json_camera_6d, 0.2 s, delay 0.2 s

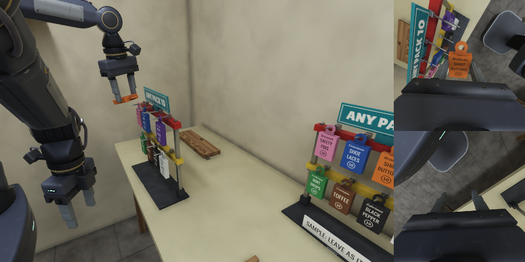R -277 194 493, 1 93 38, 10 -38 92, 60. L -238 -120 690, 7 89 45, -60 40 -69, 50. Base. Camera 559, -2 -92 -38
{"right": {"position": [-0.277, 0.194, 0.493], "rotation": [-0.995, -0.026, 0.099, 0.102, -0.379, 0.920], "gripper": 0.060}, "left": {"position": [-0.238, -0.120, 0.690], "rotation": [0.798, 0.221, -0.560, -0.598, 0.403, -0.693], "gripper": 0.050}, "base": [0.000, 0.000, 0.000]}

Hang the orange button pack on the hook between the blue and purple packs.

{"right": {"position": [-0.277, 0.195, 0.493], "rotation": [-0.995, -0.026, 0.099, 0.102, -0.379, 0.920], "gripper": 0.060}, "left": {"position": [-0.233, -0.083, 0.686], "rotation": [0.875, -0.055, -0.481, -0.394, 0.498, -0.773], "gripper": 0.046}, "base": [0.000, 0.000, 0.000]}
